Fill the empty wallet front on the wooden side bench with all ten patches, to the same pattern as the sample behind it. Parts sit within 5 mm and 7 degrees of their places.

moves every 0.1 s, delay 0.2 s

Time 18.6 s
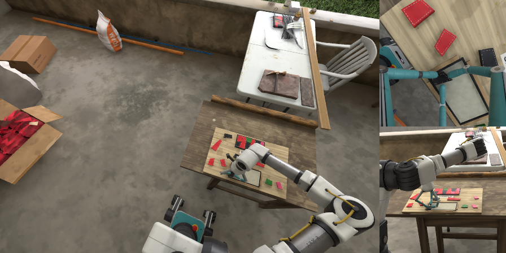C562 R565749305499600500598501519029t500480668i517510667m480511667e626641249

R468489518499500499500i503501500
R457491524e474496541
R452495527e469498545
R451500527e466502544
R453505526
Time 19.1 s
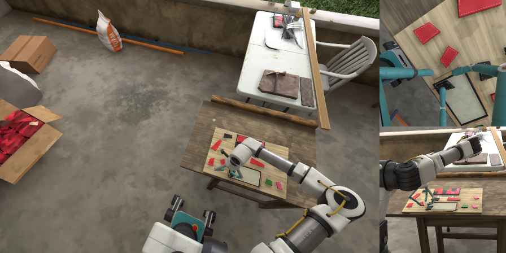C562 R556745311499600500598501519047t500470668i526515667m474515668e620640259

R460508523501500500500
R469510517
R480509511
R489506506
hold
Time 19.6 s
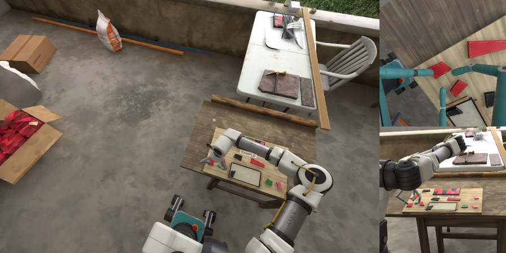C562 R538748322500600499598500519047t500470668i526515667m474515668e606642276

hold
hold
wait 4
R498502499t500505500i496498500m504497500
R498505498500500499500
Rt500505500i496498500m504497500
